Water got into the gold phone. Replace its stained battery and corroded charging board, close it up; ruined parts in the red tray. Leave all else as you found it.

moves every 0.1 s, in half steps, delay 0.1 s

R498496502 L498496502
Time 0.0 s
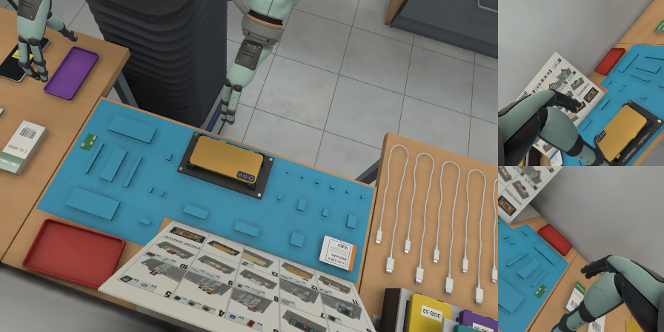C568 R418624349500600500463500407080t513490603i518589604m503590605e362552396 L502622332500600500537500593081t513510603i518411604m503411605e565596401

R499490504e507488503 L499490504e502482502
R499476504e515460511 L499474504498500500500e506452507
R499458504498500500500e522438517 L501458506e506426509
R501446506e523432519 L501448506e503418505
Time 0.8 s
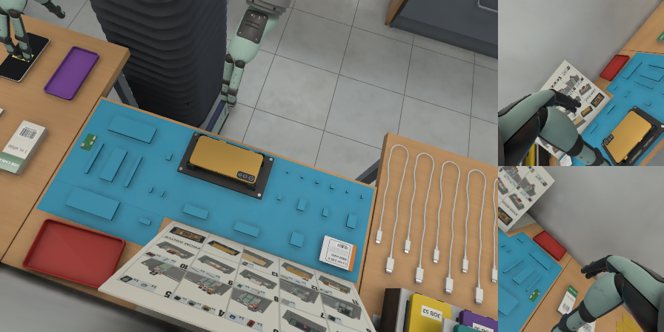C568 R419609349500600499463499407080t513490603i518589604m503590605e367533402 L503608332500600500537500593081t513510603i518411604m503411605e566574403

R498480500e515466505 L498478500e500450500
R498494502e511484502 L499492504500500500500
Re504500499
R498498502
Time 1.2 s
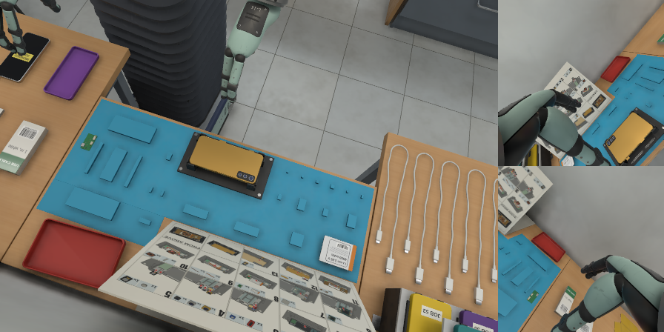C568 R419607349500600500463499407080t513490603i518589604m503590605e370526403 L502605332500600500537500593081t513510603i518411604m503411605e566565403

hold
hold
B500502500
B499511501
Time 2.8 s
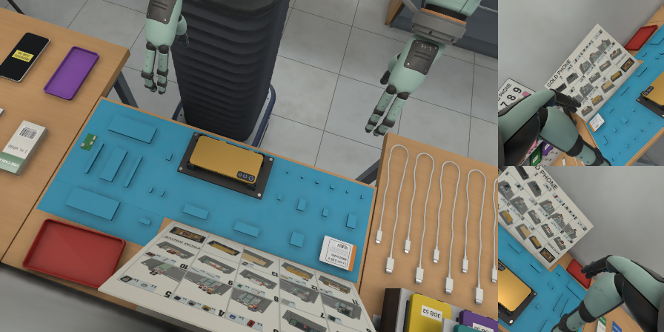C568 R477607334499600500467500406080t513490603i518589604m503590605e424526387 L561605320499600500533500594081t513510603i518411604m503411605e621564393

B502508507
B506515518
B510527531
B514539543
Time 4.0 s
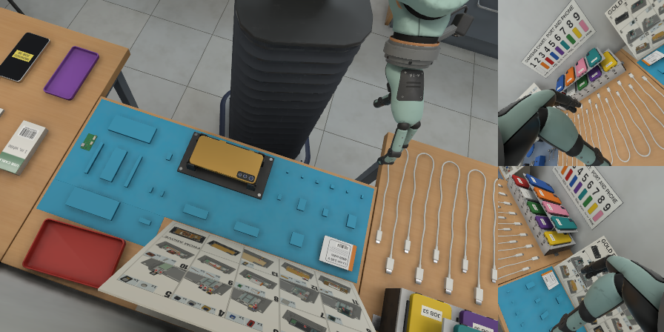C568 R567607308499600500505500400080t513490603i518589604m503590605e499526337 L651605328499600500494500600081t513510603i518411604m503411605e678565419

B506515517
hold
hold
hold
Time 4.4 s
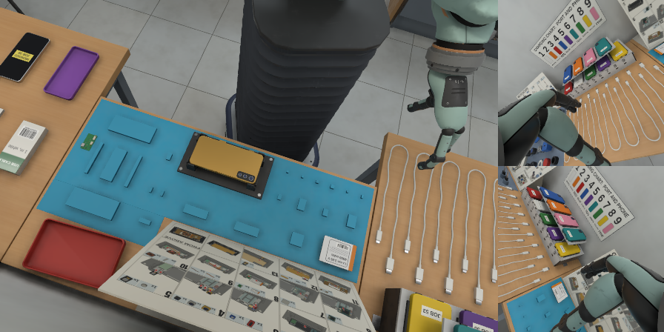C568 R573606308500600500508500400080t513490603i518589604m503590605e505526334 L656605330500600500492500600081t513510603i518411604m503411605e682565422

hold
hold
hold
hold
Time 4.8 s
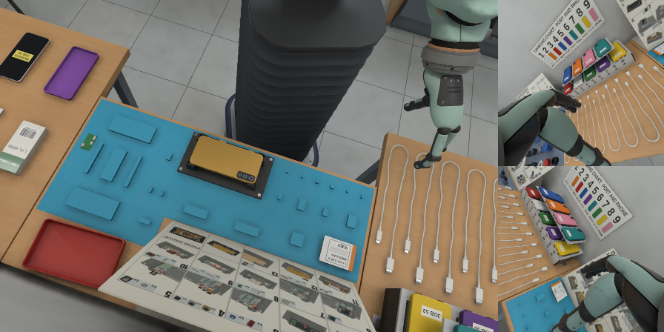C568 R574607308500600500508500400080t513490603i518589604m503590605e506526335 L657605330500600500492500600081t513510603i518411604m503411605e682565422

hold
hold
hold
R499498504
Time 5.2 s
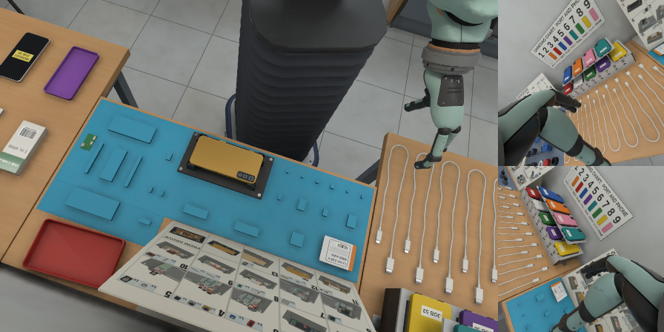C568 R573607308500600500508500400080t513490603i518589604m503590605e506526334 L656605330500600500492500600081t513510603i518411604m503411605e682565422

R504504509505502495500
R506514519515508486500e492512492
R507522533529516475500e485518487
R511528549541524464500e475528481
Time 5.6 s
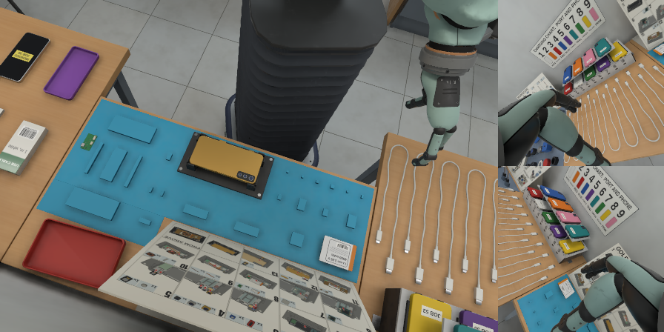C568 R576610312511599512502512401080t513490603i518589604m503590605e504529333 L657605330500600500492500600081t513510603i518411604m503411605e682565422

R518528562554532457500e464540475
R524522570566542448500e457550473
R531508575579554443500e449558473
R533488573595568440500e441568474
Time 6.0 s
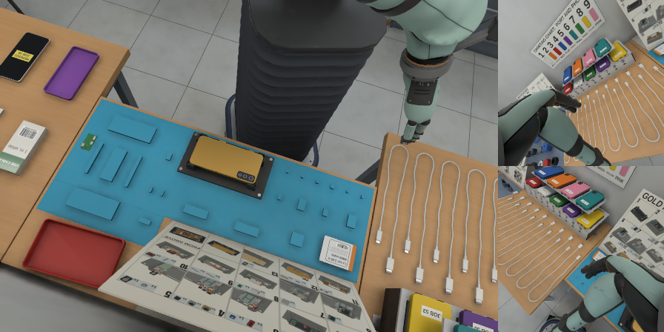C568 R582614326547578541488552415080t513490603i518589604m503590605e497535329 L656605330500600500492500600081t513510603i518411604m503411605e682565422

R532468560609580438500e427576477
R525448537622588440500e423582485
R512434506633596443500e421586493
R493432469646600447500e415594503
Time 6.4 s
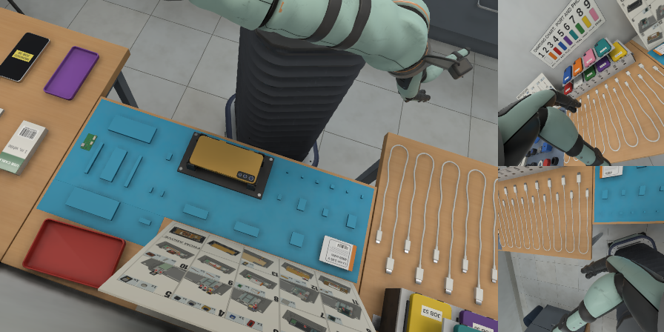C568 R590604336595508531493600495080t513490603i518589604m503590605e483550324 L656605330500600500492500600081t513510603i518411604m503411605e682565422

R467444436656602446500
R439466409660602447500
R410496393662602447500e408598539
R384528393659602444500e413584548
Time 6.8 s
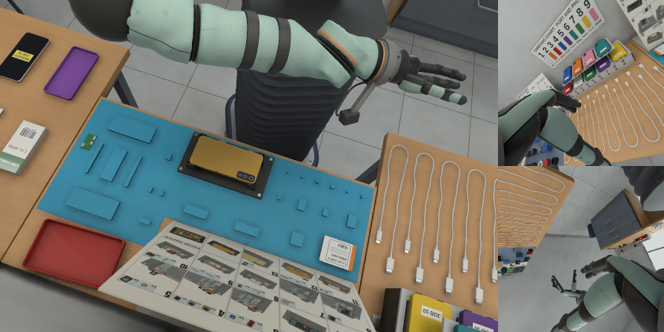C568 R578595313574494433566525571080t513490603i518589604m503590605e459573329 L656605330500600500492500600081t513510603i518411604m503411605e682565422

R362560404653602441500e417576558
R344588428640602440500e420566565
R335604457627604443500e428556570
R333612488614604450500e434544572
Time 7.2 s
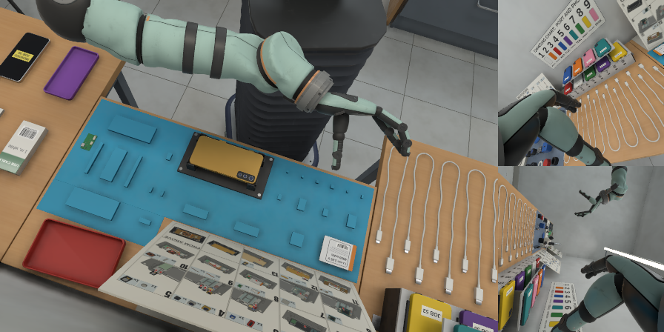C568 R544615296523561424584448484080t513490603i518589604m503590605e441587343 L656605330500600500492500600081t513510603i518411604m503411605e682566422

R338612518599602457500e442532570
R345602541582598465500e450522569
R359590556568592474500e457516563
R376574567556584485500e465508555
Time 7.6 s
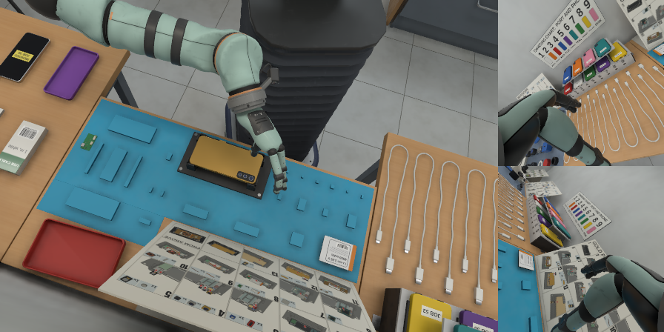C568 R509639305506595469528468409080t513490603i518589604m503590605e429592358 L656605330500600500492500600081t513510603i518411604m503411605e682565422

R393558569543572492500e472504547
R410542565534560496500
R429530557527550500500
R447518545519538504500
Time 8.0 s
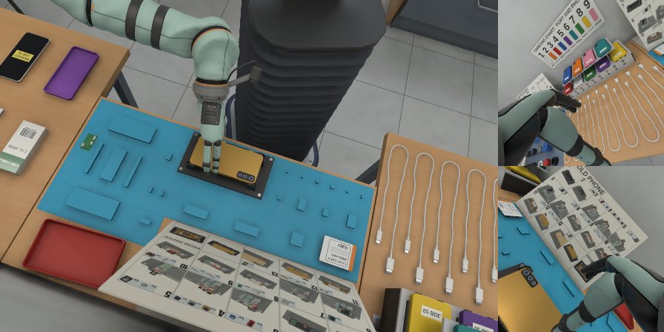C568 R489650319502600494481494402080t513490603i518589604m503590605e423591368 L656605330500600500492500600081t513510603i518411604m503411605e682565422

R464512533513524503500
R480504519507512503500
hold
R498498502
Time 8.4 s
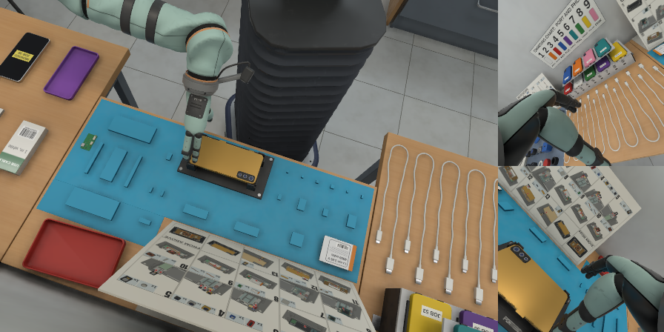C568 R484652324500600500470500405080t513490603i518589604m503590605e422591370 L656605330500600500492500600081t513510603i518411604m503411605e682565422

hold
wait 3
R499494504
hold
hold
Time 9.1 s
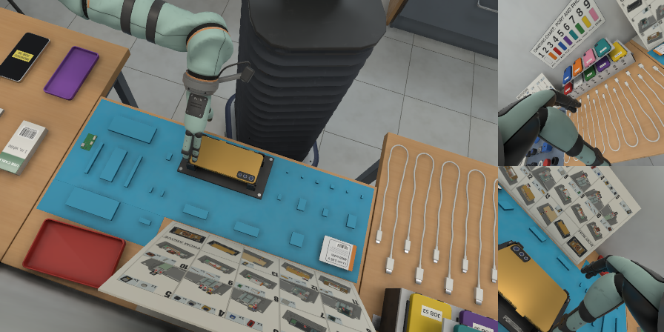C568 R484651324500600500470500404080t513490603i518589604m503590605e422591370 L656605330500600500492500600081t513510603i518411604m503411605e682565422

hold
Lm500502500
Li498500500m500517498
Li496500500m500540486
Li496500500m501547466
Li497500500m502534461
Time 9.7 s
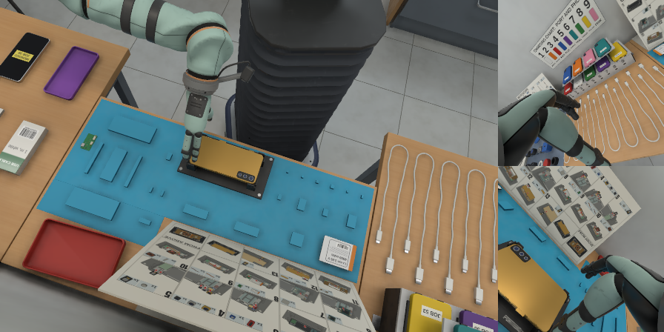C568 R484651324500600500470500404080t513490603i518589604m503590605e422591370 L656605330500600500492500600068t513510603i514411604m504449591e682565422

hold
Lm501503488
Lm500500496
Lt500499500i500501500m500500498
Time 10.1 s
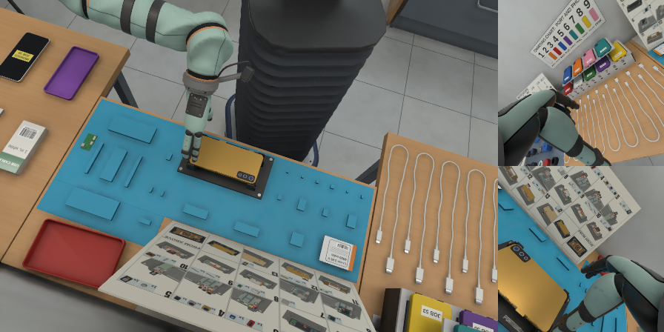C568 R484651324500600500470500404080t513490603i518589604m503590605e422591370 L656605330500600500492500600061t513511603i513411604m505463564e682565422

L486502501500508500500t500495501i500504501
L467508501500518500500i500505501
L444516498500530500500t500492501i500508501
L423524497500542500500i500507501
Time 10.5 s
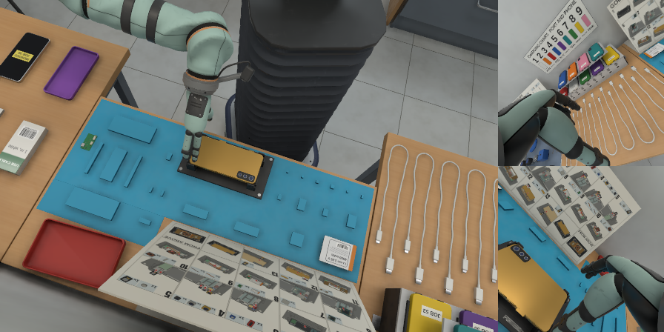C568 R484651324500600500470500405080t513490603i518589604m503590605e422591370 L651607329500600500501500600054t513506604i513416605m505463562e682565421

L411530496500550500500t500494500i500506500e498466455
L406532494498552500500t500496500i500505500e500496447
L405532495498554502500t500496500i500504500e505558441
L401532496500556502500t500495500i500505500e502600434
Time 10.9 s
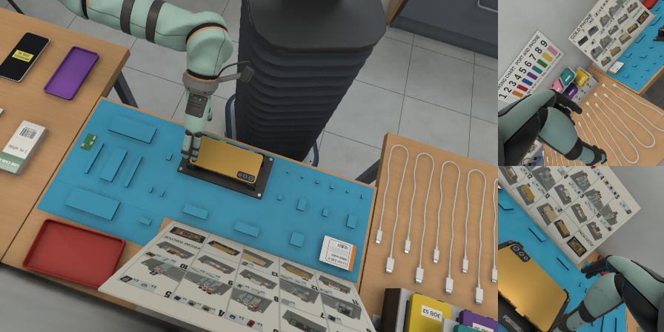C568 R484651324500600500470500404080t513490603i518589604m503590605e422591370 L630615328501600500542500591042t513498605i513424605m505463562e682565408

R500496502 L401532496500556502500i500505500e490604426
L401532496498556502500t500496500i500505500e479592425
L399532496498556500500t500496500i500505500e467584419
L399532496498556498500i500505500e459576417
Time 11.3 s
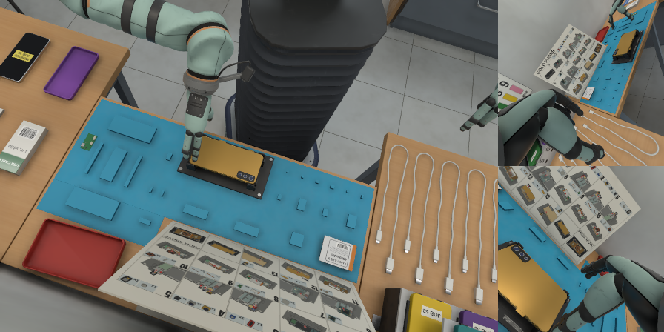C568 R484651324500600500470500405080t513490603i518589604m503590605e422591370 L608623326501600500576500565034t513494605i513430605m505463562e678585391

L401532498495556495500t500496500i500505500e449566419
L403534499492556494500t500496500i500505500e441558421
L404534501492558492500t500496500i500505500e436550424
L407534505487558489500t500496500i500505500e430544428
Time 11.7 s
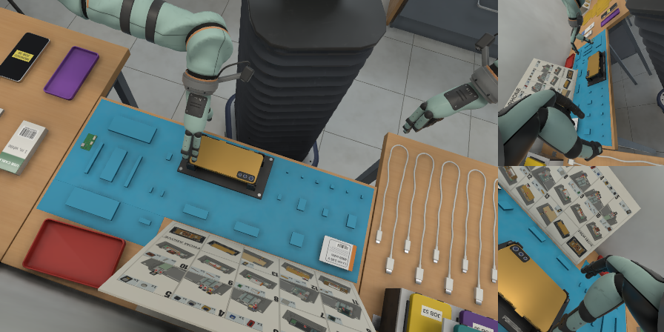C568 R484651324500600500470500405080t513490603i518589604m503590605e422591370 L586632325505600494597497526027t513489605i513437605m505463562e665599373

L412532508483556487500t500496500i500505500
L418532508482554486500t500496500i500505500
L422530509478552483500t500496500i500505500
L427528512473550481500t500495500i500505500
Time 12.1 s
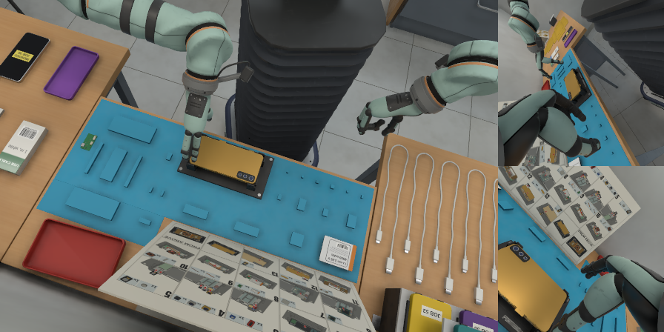C568 R484651324500600500470500405080t513490603i518589604m503590605e422591370 L567640326511597477598485484019t513485605i513442606m505464562e650605360

L434528515471548482500t500495500i500505500
L440528516469546480500t500495500i500505500e437522475
L446526516467546481500t500495500i500505500e441522483
L451524517465544481500t500495500i500506500
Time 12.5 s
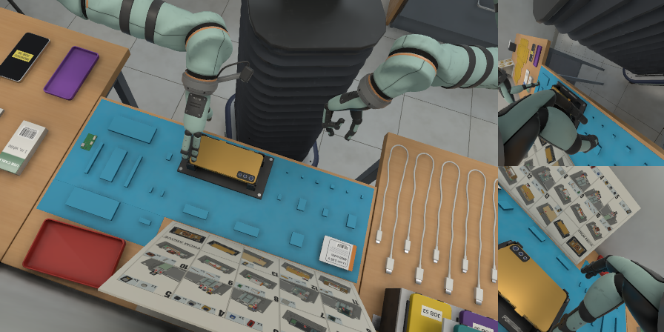C568 R484651324500600500470500405080t513490603i518589604m503590605e422591370 L553646327512586451583464457011t513479605i513448606m505464562e635609353

L455524520461542480500t500495500i500504500
L460524521459540481500t500495500
L464524521459538481500t500495500
L466524520459538481500t500495500
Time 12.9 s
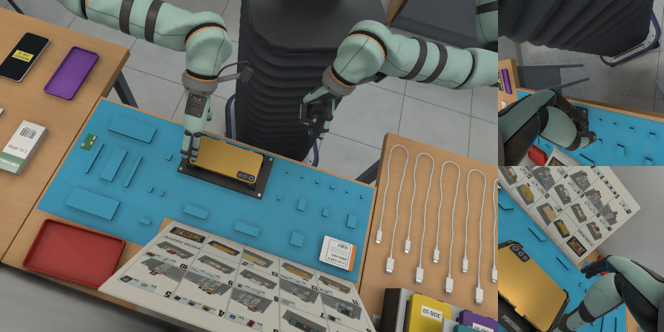C568 R484651324500600500470500405080t513490603i518589604m503590605e422591370 L543652330505565424559437450003t513474605i513452606m505464562e625613352

L468524520459538481500t499498499i500502499
L468524520459538481500t500494498i501507498m500500499
L467524518459538481500t500498500i500499500m500500501
L467524518459540481500i500498501m500500501
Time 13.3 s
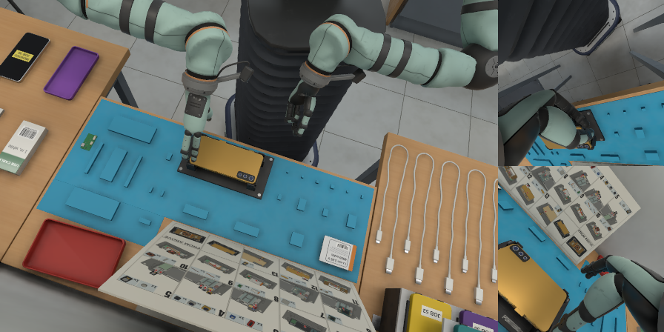C568 R484651324500600500470500405080t513490603i518589604m503590605e422591370 L535657333488538408534415460000t513468604i514456604m505464562e616616352

L469524517459540481500
L471524515459538481500
L467526509464534484500
L462528504470528486500
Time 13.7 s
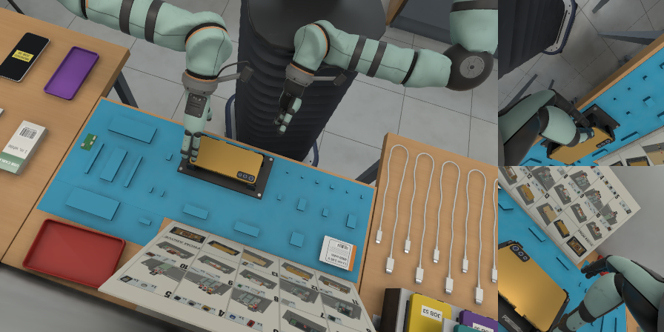C568 R484651324500600500470500405080t513490603i518589604m503590605e422591370 L526662336464513407511402482000t513469604i514452606m505464563e608616351

L460528495479518490500m500500499
L460530485491510496500
L463528482498504498500
L470522484
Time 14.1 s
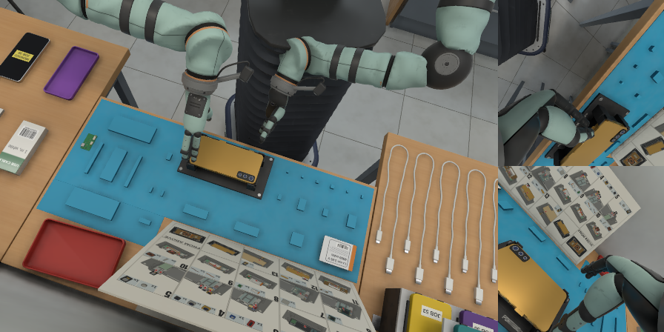C568 R484651324500600500470500405080t513490603i518589604m503590605e422591370 L517669333457505410505400492000t513469605i514452606m505463562e598616352

L481514490
hold
hold
hold
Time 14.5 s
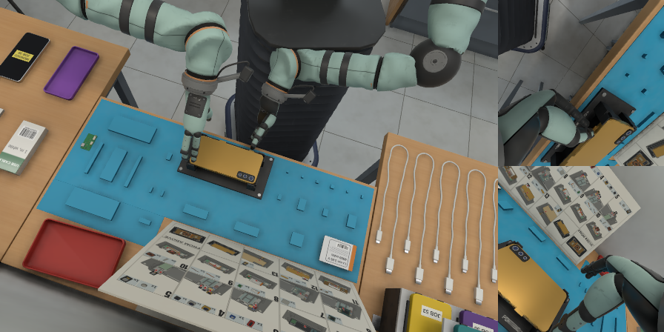C568 R484651324500600500470500404080t513490603i518589604m503590605e422591370 L514671331457506410505400491000t513469605i514452606m505463562e596616352

hold
hold
L503494503
hold
hold
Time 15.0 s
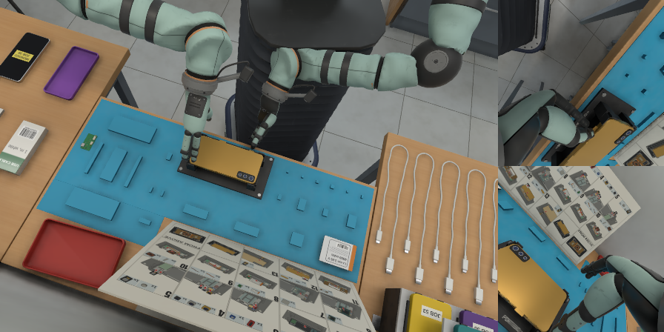C568 R484651324500600500470500404080t513490603i518589604m503590605e422591370 L515671331457506410505401491000t513469605i514452606m505463562e596616352

L499500494
L497500488
L497500488
L498500490
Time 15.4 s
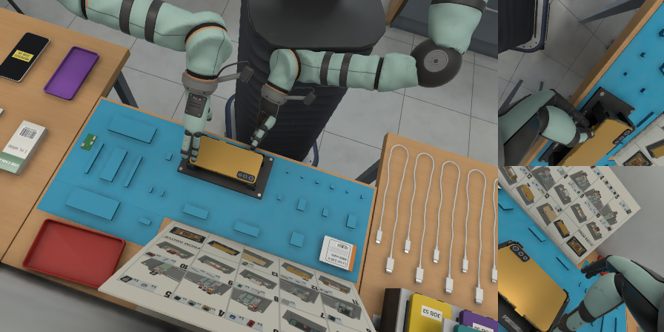C568 R484651324500600500470500404080t513490603i518589604m503590605e422591370 L514672329457506410505401491000t513469605i514452606m505463562e595615351

L498498492
L499496496
L499496496
L499498496
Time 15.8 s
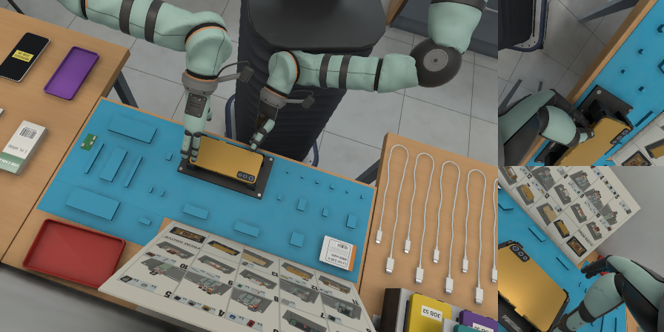C568 R484651324500600500470500404080t513490603i518589604m503590605e422591370 L513672328457506410505401491000t513469605i514452606m505463562e594615351

L499498496
Lt500499500
hold
Li500500499
Lt500497499i500503499
Lt501493498i501507498m500500499
Lt501492498i501508498m500500497
